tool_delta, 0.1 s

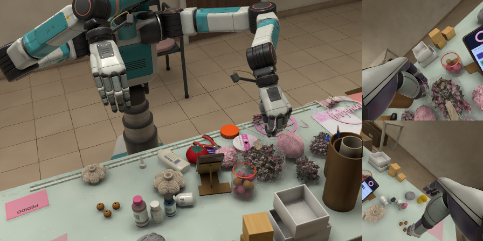R -191 500 815, 0 100 0, 33 0 -94, 93, tips 15 -10 122, 21 103 119, 4 105 123, -13 105 119, -28 101 98. L 207 712 898, 0 100 1, -27 -1 96, 1, tips 15 -40 122, 21 -57 122, 4 -56 123, -12 -51 120, -28 -53 107. Camera 876, -5 59 81, 100 8 0

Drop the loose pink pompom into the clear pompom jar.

R498500500500500500500 L548473499501500517499t500497499i500501500m500501500r500500500l500500500
